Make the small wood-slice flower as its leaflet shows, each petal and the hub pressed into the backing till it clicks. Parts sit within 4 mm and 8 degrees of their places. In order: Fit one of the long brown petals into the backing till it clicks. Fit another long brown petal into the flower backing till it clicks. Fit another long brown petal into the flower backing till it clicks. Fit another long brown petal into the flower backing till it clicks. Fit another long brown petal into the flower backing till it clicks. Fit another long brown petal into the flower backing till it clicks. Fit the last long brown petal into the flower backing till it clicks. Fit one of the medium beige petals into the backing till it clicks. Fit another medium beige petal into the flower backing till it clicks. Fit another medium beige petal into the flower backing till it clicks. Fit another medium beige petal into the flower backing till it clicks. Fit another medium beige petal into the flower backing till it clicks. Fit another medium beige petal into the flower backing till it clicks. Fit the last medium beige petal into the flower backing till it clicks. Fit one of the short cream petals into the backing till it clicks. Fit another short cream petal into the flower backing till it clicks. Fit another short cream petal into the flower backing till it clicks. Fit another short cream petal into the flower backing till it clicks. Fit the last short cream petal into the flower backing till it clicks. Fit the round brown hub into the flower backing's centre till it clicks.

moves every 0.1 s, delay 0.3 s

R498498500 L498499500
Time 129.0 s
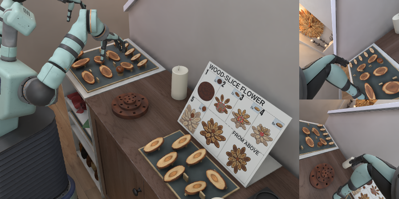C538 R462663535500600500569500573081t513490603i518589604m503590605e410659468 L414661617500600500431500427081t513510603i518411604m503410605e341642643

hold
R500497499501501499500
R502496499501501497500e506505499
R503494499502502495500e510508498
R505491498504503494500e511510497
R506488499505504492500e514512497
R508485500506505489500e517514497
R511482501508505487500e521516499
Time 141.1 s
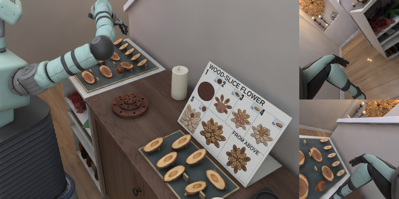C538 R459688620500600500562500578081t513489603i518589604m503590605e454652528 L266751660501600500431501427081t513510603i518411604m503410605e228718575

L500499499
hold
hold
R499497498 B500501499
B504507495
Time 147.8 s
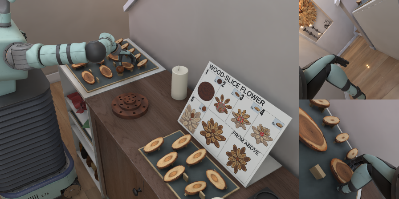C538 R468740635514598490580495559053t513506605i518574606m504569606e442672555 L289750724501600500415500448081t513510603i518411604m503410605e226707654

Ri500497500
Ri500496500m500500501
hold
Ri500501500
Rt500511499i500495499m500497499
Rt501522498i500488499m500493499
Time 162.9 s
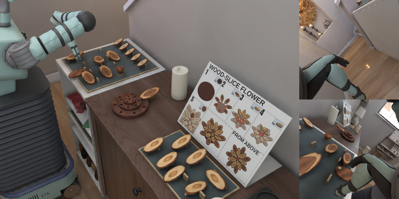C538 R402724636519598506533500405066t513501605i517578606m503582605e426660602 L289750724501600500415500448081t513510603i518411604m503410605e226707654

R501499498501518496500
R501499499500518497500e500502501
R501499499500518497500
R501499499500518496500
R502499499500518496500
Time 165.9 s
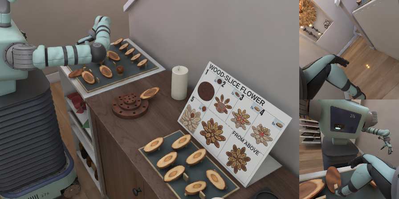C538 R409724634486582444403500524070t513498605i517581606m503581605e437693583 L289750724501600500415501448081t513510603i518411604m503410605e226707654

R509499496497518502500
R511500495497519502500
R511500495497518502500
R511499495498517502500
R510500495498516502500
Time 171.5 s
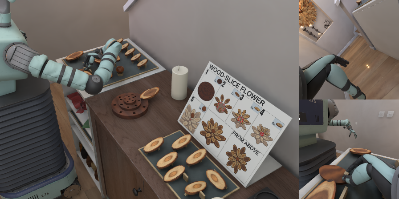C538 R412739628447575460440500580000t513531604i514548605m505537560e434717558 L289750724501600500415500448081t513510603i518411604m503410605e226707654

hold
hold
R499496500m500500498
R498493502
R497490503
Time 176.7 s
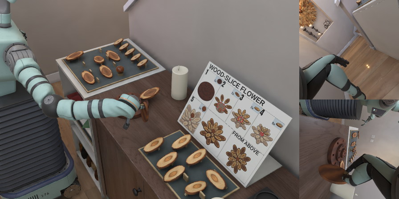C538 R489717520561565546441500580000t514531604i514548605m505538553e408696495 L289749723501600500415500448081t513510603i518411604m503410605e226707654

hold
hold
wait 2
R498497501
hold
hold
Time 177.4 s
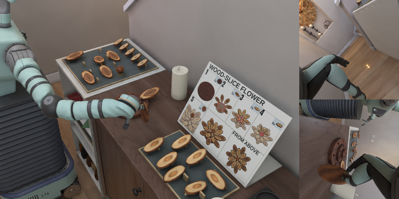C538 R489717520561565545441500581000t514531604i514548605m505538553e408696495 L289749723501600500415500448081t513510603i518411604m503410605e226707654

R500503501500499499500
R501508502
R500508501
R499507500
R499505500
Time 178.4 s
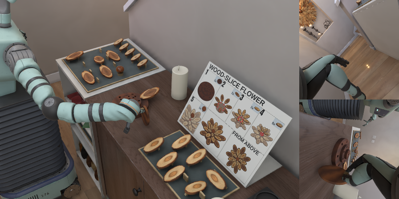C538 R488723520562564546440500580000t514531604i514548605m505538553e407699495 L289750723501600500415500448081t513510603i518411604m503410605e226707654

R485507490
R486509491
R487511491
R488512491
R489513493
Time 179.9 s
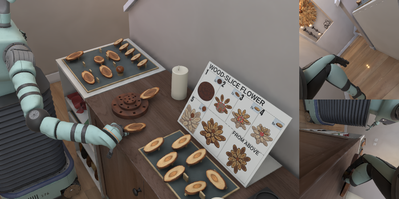C538 R473743508562564546440500580000t513530604i514548605m505538553e392708489 L289749723501600500415501448081t513510603i518411604m503410605e226707654

Rt499500500i500499500
Rt500499500i500501500
Rt500499500i500502500
Rt500498500i500502500
Rt500497500i500503500
Rt500491500i500509500m500499504
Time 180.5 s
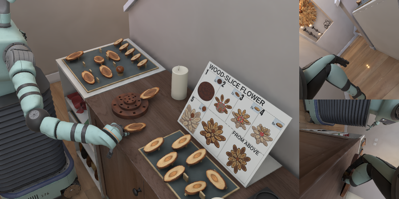C538 R473743508562564546440500580003t513529604i514550605m505538553e392708489 L289749723501600500415501448081t513510603i518411604m503410605e226707654

Rt500489500i499511500m500499503
Rm500499506
Ri499505500m500499506
Rm500500505
Ri500501500m500500503
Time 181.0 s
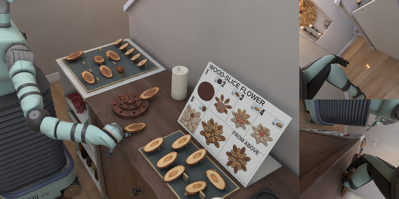C538 R473743508562564546440500580018t513518604i513560605m505537556e392708489 L289749723501600500415501448081t513510603i518411604m503410605e226707654

Rt500499500
Rm500500501
hold
hold
R498499499
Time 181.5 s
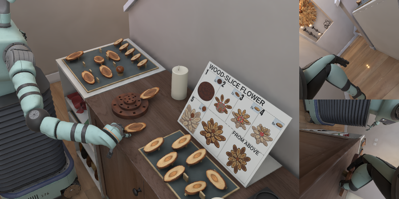C538 R473743508562564546440500580021t512516604i513562605m505536562e392708489 L289749723501600500415501448081t513510603i518411604m503410605e226707654

R497499498
R495498497
R494497497
R493495496
R492493495
R494489497
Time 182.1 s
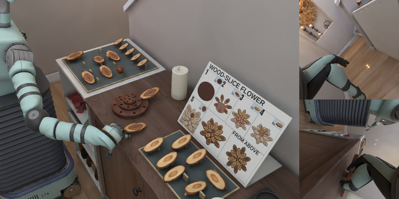C538 R471743507562564546440500580021t512516604i513563605m505536562e391707488 L289749723501600500415501448081t513510603i518411604m503410605e226707654

R497483499e499497498
R501479501499500502500
R504476504496500506500
R507478506493499510500
R509486508491499512500
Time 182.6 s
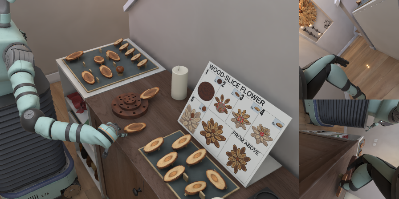C538 R469737505561565545440500580021t512516604i513563605m505536562e389705487 L289749723501600500415501448081t513510603i518411604m503410605e226707654

R510491509490500513500
R510492508490500513500
R510491508490500513500
R510491508490500513500
R509492508490500513500
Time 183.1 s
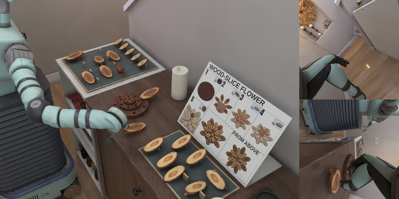C538 R473730509545582535440500580021t513516604i513563605m505536562e401692490 L289750723501600500415501448081t513510603i518411604m503410605e226707654

R509492508490500512500
R510492508490500512500
R510493507490500513500
R510493507490500512500
R509493508491500511500
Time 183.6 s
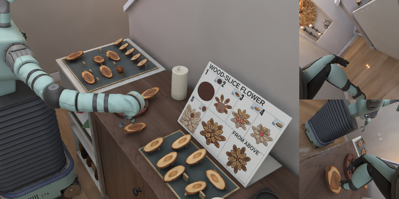C538 R479727512522596518439500580021t513516604i513563605m505536562e416684501 L289750723501600500415500448081t513510603i518411604m503410605e226707654

R506494507493500509500
R504495506495500506500
R502496504496500503500
R501497501
hold
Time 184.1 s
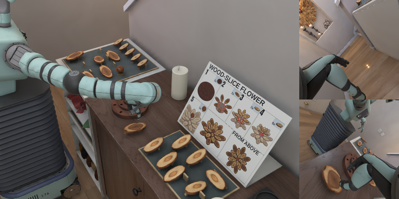C538 R483725515502600503440499580021t513516604i513563605m505536562e430681517 L289749723500600500415500448081t513510603i518411604m503410605e226707654

hold
hold
hold
hold
R498499500
hold
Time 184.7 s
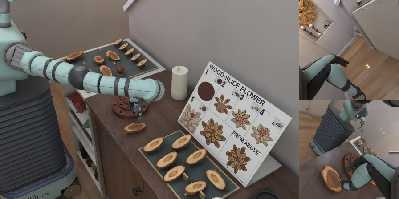C538 R484724516500600500440500580021t513516604i513563605m505536562e432681520 L289749723501600500415500448081t513510603i518411604m503410605e226707654

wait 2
Rt500499500i500502500m500500501
Rt500493501i501508501m499501510
Rt500484501i502517501m499508527
Rt500478500i504520500m498532540
Rt500480498i502518498m499551532
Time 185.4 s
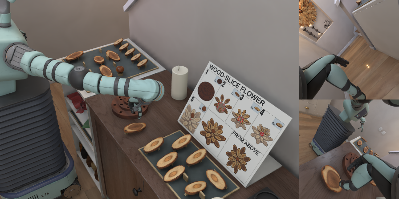C538 R483725516500600500440500580024t512515604i513565606m505536564e431681519 L289749723501600500415500448081t513510603i518411604m503410605e226707654

Ri502511498m499545516
Ri502505499m500524502
Rm500510499
hold
hold
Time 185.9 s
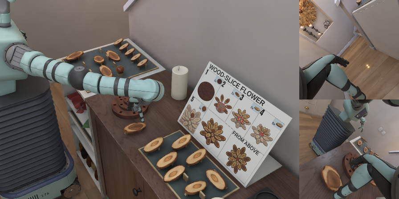C538 R483725516500600500440500580081t512491603i517588605m503586606e431681519 L289749723501600500415500448081t513510603i518411604m503410605e226707654

hold
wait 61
R495497499500497500500t500504501i500497501m500498500
R492497496501493500500i500496501m500496500
R488497493501490500500m500496500
R484497492501487500500
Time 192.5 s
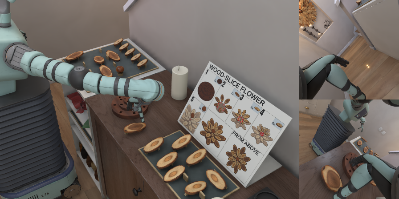C538 R483724516500600500438500579081t512490603i518589604m504589605e431681518 L289749723501600500415500448081t513510603i518411604m503410605e226707654

R481498490501484500500e487488484
R480499489501482500500
R479498488501482500500
R479498488501482500500
R479498489501483500500
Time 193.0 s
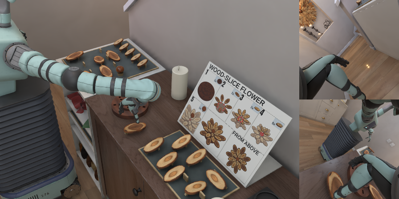C538 R475724510500600502420499559079t512494604i518585605m504586605e425676511 L289749723501600500415501448081t513510603i518411604m503410605e226707654

R479498489501483500500
R480498488502482500500
R480498488502482501500
R480498489501482501500
R480499489501482500500
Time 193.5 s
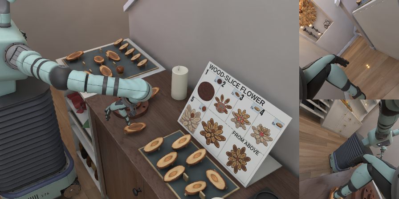C538 R464724504500600504404499528079t512494604i518585605m504586605e417669504 L289749723501600500415501448081t513510603i518411604m503410605e226707654

R479499488501482500500
R479498488501483501500
R480497489501483501500
R480498489501482501500
R480498488501482500500
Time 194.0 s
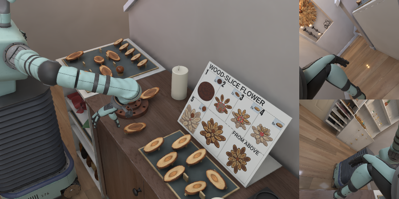C538 R453724497497600506400498494079t512494604i518585605m504586605e409660500 L289749723501600500415501448081t513510603i518411604m503410605e226707654

R480498488501482500500
R480498488501482501500
R481498489500483501500
R486498492500483501500
R492498496501482501500
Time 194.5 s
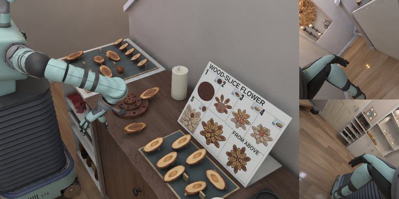C538 R442724490494600506409497459079t512494604i518585605m504586605e400650499 L289750723501600500415500448081t513510603i518411604m503410605e226707654

R502498502501482501500
R511498507500482501500
R515498510500482501500
R517498511501483501500
R518499512501483501500
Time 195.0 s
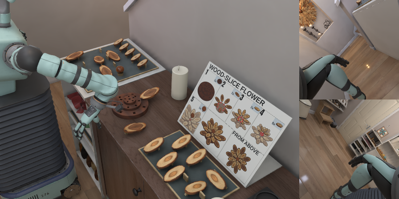C538 R441724490490599504428496430079t512494604i518585605m504586605e397647499 L289750723501600500415501448081t513510603i518411604m503410605e226707654

R518499512500482500500
R518499512500482500500
R518498512500482501500
R518498512500482501500
R518499512500482500500
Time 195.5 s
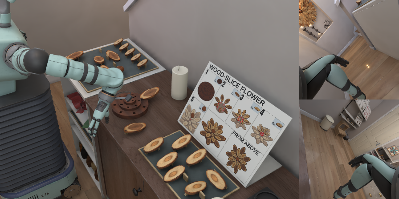C538 R451724496487599501456495410079t512494604i518585605m504586605e402650500 L289750723501600500415500448081t513510603i518411604m503410605e226707654

R518499512500482500500
R517498512500483501500
R517498512500483501500
R518499512500482500500
R518499512500482500500
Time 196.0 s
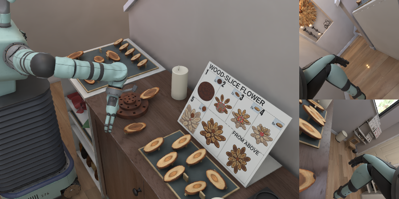C538 R462724503485599496490494401079t512494604i518585605m504586605e407655500 L289750723501600500415500448081t513510603i518411604m503410605e226707654

R517498512500482500500
R517498512500482500500
R518498512500482500500
R518499512500482500500
R517500512500482500500
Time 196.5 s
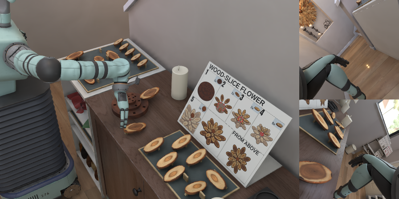C538 R472724509486599491525494403079t512494604i518585605m504586605e410660501 L289749723501600500415500448081t513510603i518411604m503410605e226707654

R515503511499484500500
R512508509499487500500
R507513505500492500500
R502514502
R499508501
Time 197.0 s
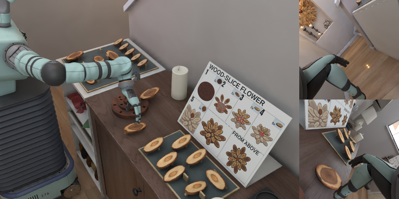C538 R482726515489598485554494416079t512494604i518585605m504586605e414665502 L289750723501600500415500448081t513510603i518411604m503410605e226707654

hold
R499499499
hold
hold
R499498500
hold
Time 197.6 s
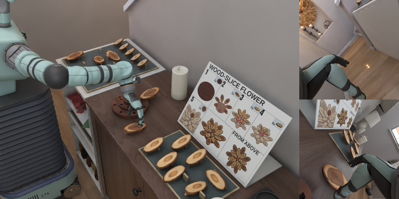C538 R483731516489598485555494417079t512494604i518585605m504586605e414667502 L289749723501600500415500448081t513510603i518411604m503410605e226707654

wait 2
R498507498t500504500i500497500m500497500
R498516497t500506500i500494500m500494500e502502501
R498519497t500506500
R498517497501500499500t500506500i500495500m500494500
R498514498t500506500i500495500m500495500
R498509499t500507500i500495500m500495500
R498504499t500506500i500495500m500495500
